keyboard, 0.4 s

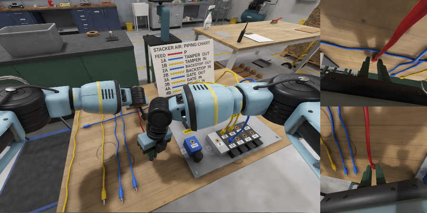R -31 453 174, -15 96 -23, 80 25 54, 12. L -136 478 467, -20 81 56, -95 -1 -32, 22. Base. Head 0 46. Camera 493, 0 72 69, 100 0 0

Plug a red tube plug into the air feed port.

R> x12 L> f3
